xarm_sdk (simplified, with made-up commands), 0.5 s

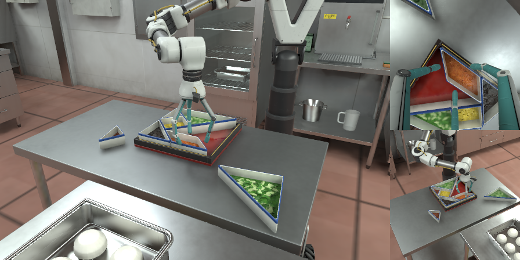R 483 -390 65, 0 -1 -100, -27 -96 1, 89, tips 0 -50 200, 45 26 200, -44 25 200. Base. Camera 1389 -301 531, -90 -8 -44, -8 100 -1
arm.set_servo_cartesian([483.4, -390.3, 64.5, 179.5, -0.2, -15.7])
arm.set_gripper_position(431)
arm.move_thumb(0.0, -50.0, 199.7)
arm.move_index(44.8, 26.1, 199.9)
arm.move_middle(-43.7, 25.3, 199.7)
base.move(0.0, 0.0, 0.0)

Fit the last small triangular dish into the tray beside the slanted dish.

arm.set_servo_cartesian([463.3, -470.5, 95.2, 179.2, -11.1, -30.8])
arm.set_gripper_position(301)
arm.move_thumb(0.0, -35.9, 197.7)
arm.move_index(28.4, 16.1, 198.0)
arm.move_middle(-28.7, 16.6, 197.7)
base.move(0.0, 0.2, 0.0)
